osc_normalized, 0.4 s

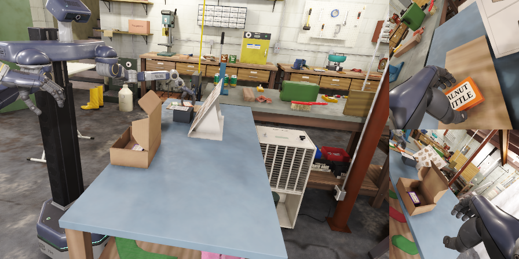R 455 -418 310, 19 29 -94, 51 79 35, 50, tips 15 14 124, 21 79 125, 4 80 125, -13 80 121, -27 82 109. L 359 715 31, -1 -1 -100, -75 -66 1, 66, tips 15 -6 125, 21 -88 125, 4 -86 125, -12 -87 122, -27 -92 108. Base. Camera 1175 -890 575, -39 84 -38, 89 45 7

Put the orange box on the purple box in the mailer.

[0.000, 0.000, 0.000, 0.000, 0.000, 0.000, -0.04, 0.000, 0.000, 0.000, 0.000, 0.000, 0.000, 0.000, 0.000, 0.000, 0.000, 0.000, 0.000, 0.000, 0.000, 0.000, -0.020, -0.018, -0.042, 0.000, 0.000, 0.000, -0.17, -0.001, 0.009, 0.000, 0.003, 0.026, 0.001, 0.000, 0.007, 0.000, 0.000, 0.030, 0.000, 0.000, 0.051, 0.001, 0.000, 0.000, 0.000]
